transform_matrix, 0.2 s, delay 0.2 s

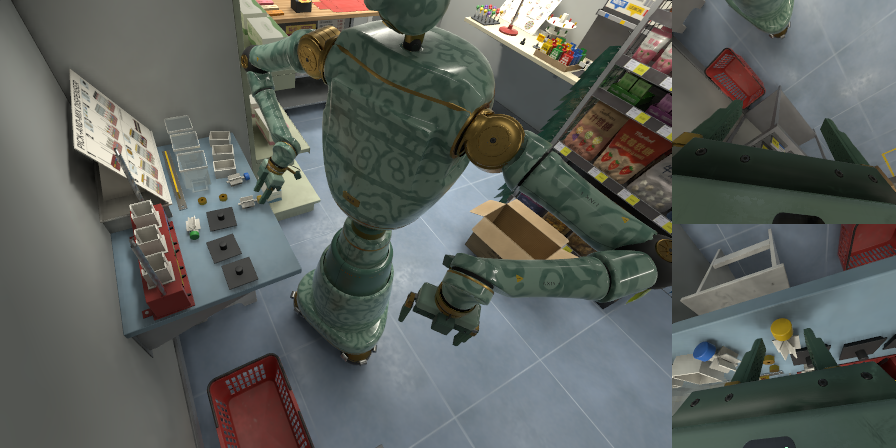R 193 -360 804, 46 -20 -87, 39 92 0, 54. L 295 357 1025, 0 -1 -100, -34 94 -1, 110. Base. Camera 679 347 1680, -52 -37 -77, -68 73 10
right matrix: -0.798 0.391 0.458 0.193 0.337 0.921 -0.197 -0.360 -0.499 -0.003 -0.867 0.804; gripper: 0.054
left matrix: -0.940 -0.342 0.000 0.295 -0.342 0.940 -0.007 0.357 0.002 -0.007 -1.000 1.025; gripper: 0.110
base: 0.000 0.000 0.000

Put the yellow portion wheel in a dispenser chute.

right matrix: -0.798 0.391 0.458 0.193 0.337 0.921 -0.197 -0.360 -0.499 -0.003 -0.867 0.781
